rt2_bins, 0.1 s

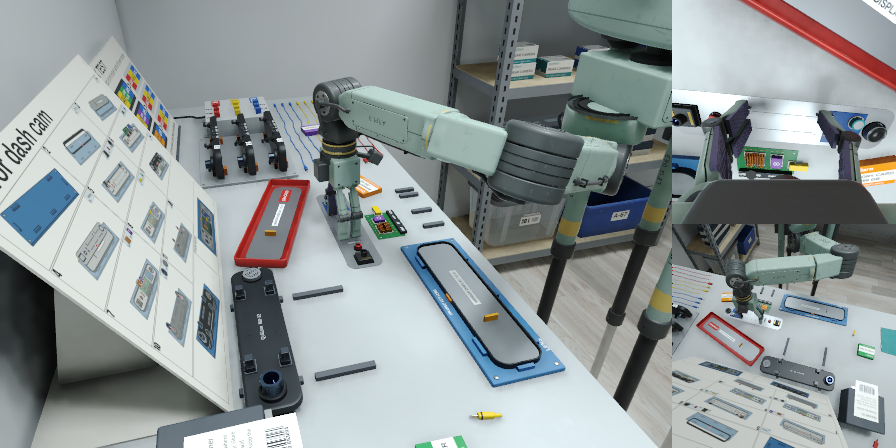R 680 -123 15, 0 0 -100, 9 -100 0, 85. Base. Camera 887 676 507, -21 -83 -52, -97 25 -2

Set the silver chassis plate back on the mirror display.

0 128 128 128 128 128 128 86 128 128 128
